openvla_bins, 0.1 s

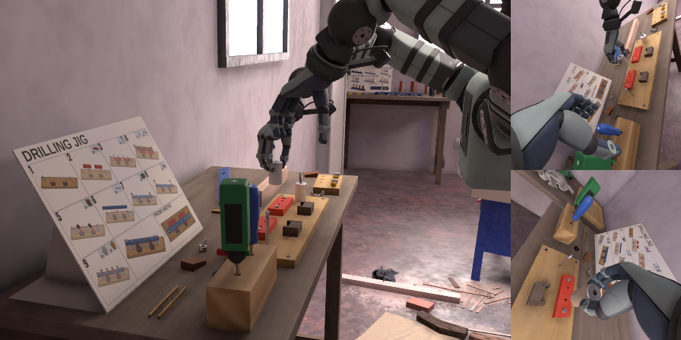R 45 -11 1184, 0 97 23, -76 15 -63, 22, tips 13 21 104, 20 56 105, 5 56 105, -8 36 47. L 80 -60 881, -1 97 23, 69 17 -71, 66, tips 13 0 105, 17 -79 105, 3 -79 105, -11 -79 102. Base. Camera 432, 0 -97 -23

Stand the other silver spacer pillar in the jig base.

125 133 111 128 125 129 21 128 128 128 128 129 128 128 128 128 128 128 128 128 128 128 128 128 128 210 128 128 128 128 128 128 128 128 128 128 128 128 128 128 128
